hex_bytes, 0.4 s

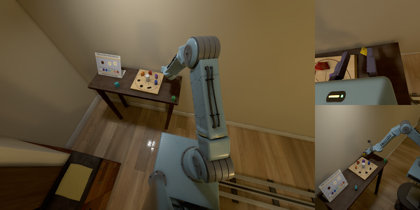R 115 603 679, 15 60 79, 98 0 -19, 44. Camera 699, 0 87 50, 100 0 0

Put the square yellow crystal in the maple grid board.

7E681B8347E88067F6643
